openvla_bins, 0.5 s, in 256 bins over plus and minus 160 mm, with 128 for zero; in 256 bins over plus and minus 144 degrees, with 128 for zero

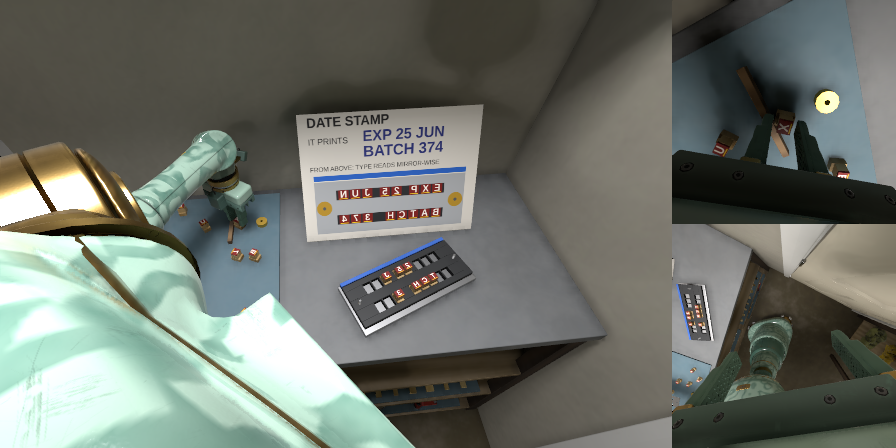R 453 66 121, 1 62 78, 69 56 -45, 110. L -246 -15 822, 0 64 77, 87 38 -31, 27. Base. Head 46 51. Camera 669, 0 -63 -77

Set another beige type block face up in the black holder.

128 128 128 128 128 128 255 128 131 130 128 128 128 0 128 128 128 128 128
